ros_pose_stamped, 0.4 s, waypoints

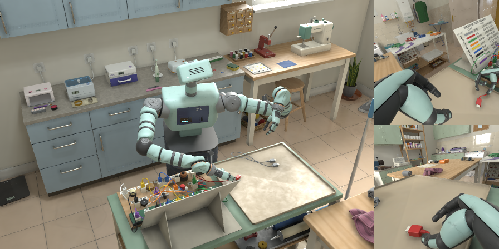R 521 134 45, -40 65 -64, 85 53 0, 16, tips 13 19 104, 13 59 106, 5 37 62. L 430 334 243, 0 -51 -86, -100 0 0, 16, tips 13 -19 105, 12 -59 105, 5 -36 62. Base. Camera 1916 -290 1320, -83 12 -55, 16 99 -2
right_pose: {position: {x: 0.5211, y: 0.1336, z: 0.0454}, orientation: {x: -0.439, y: -0.792, z: -0.208, w: 0.370}}
right_gripper: {position: 0.0158}
right_thumb: {thumb_x: 0.0130, thumb_y: 0.0195, thumb_z: 0.1042}
right_index: {index_x: 0.0129, index_y: 0.0591, index_z: 0.1055}
right_middle: {middle_x: 0.0055, middle_y: 0.0366, middle_z: 0.0624}
left_pose: {position: {x: 0.4296, y: 0.3340, z: 0.2427}, orientation: {x: 0.683, y: -0.682, z: 0.187, w: 0.185}}
left_gripper: {position: 0.0158}
left_thumb: {thumb_x: 0.0127, thumb_y: -0.0194, thumb_z: 0.1047}
left_index: {index_x: 0.0125, index_y: -0.0594, index_z: 0.1054}
left_middle: {middle_x: 0.0051, middle_y: -0.0362, middle_z: 0.0620}
base: {forward: 0.0000, left: 0.0000, turn_left: 0.000}

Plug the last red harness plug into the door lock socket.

right_pose: {position: {x: 0.5243, y: 0.1334, z: 0.0441}, orientation: {x: -0.404, y: -0.813, z: -0.192, w: 0.374}}
right_gripper: {position: 0.0161}
right_thumb: {thumb_x: 0.0129, thumb_y: 0.0193, thumb_z: 0.1042}
right_index: {index_x: 0.0128, index_y: 0.0592, index_z: 0.1055}
right_middle: {middle_x: 0.0055, middle_y: 0.0367, middle_z: 0.0626}
left_pose: {position: {x: 0.4297, y: 0.3335, z: 0.2428}, orientation: {x: 0.683, y: -0.682, z: 0.187, w: 0.184}}
left_gripper: {position: 0.0160}
left_thumb: {thumb_x: 0.0128, thumb_y: -0.0193, thumb_z: 0.1047}
left_index: {index_x: 0.0124, index_y: -0.0591, index_z: 0.1056}
left_middle: {middle_x: 0.0049, middle_y: -0.0365, middle_z: 0.0621}
base: {forward: -0.0001, left: -0.0003, turn_left: 0.000}
